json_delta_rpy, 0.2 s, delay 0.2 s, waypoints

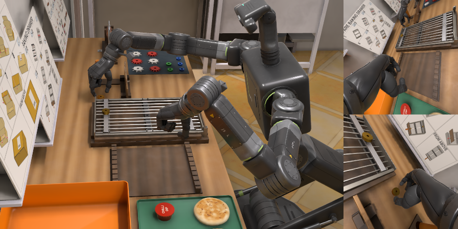R 691 -181 855, 0 -1 -100, 86 51 0, 24, tips 15 20 124, 15 74 125, 6 43 74, -10 40 66, -21 39 59. L 467 339 1006, 0 0 -100, -65 76 0, 11, tips 18 -29 107, 17 -65 108, 6 -44 74, -10 -40 66, -22 -39 59. Base. Camera 639 1454 1803, -12 -83 -54, -99 11 5

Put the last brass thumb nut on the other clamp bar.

{"right": {"position": {"x": 0.8, "y": 0.1, "z": -7.4}, "grip": 0.24, "thumb": {"thumb_x": 0.2, "thumb_y": 0.4, "thumb_z": 0.0}, "index": {"index_x": -0.3, "index_y": 0.0, "index_z": -0.1}, "middle": {"middle_x": 0.4, "middle_y": 0.0, "middle_z": -0.4}, "ring": {"ring_x": -0.1, "ring_y": 0.2, "ring_z": -0.6}, "little": {"little_x": 0.4, "little_y": 0.3, "little_z": -0.4}}, "left": {"position": {"x": 0.1, "y": 0.3, "z": -0.1}, "rotation": {"roll": -0.1, "pitch": -0.3, "yaw": 0.7}, "thumb": {"thumb_x": 0.0, "thumb_y": -1.3, "thumb_z": 0.3}, "index": {"index_x": -0.1, "index_y": -0.3, "index_z": 0.4}, "middle": {"middle_x": 0.5, "middle_y": -0.2, "middle_z": 0.0}, "ring": {"ring_x": 0.0, "ring_y": 0.2, "ring_z": -0.1}, "little": {"little_x": 0.2, "little_y": 0.1, "little_z": 0.0}}, "base": {"forward": 0.5, "left": 0.1, "turn_left": 0.0}}
